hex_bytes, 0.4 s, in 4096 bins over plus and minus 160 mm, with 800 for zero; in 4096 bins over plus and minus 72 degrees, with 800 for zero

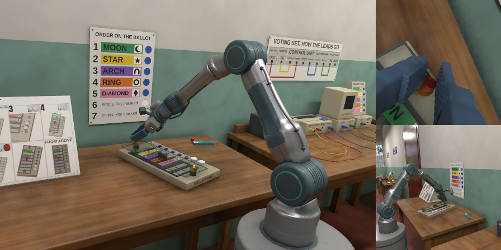R -183 463 1331, -65 71 25, 9 -26 96, 14. Base. Camera 551, 3 28 96, 100 -10 0

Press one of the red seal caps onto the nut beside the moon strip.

8098027F9800800800AC1800800800
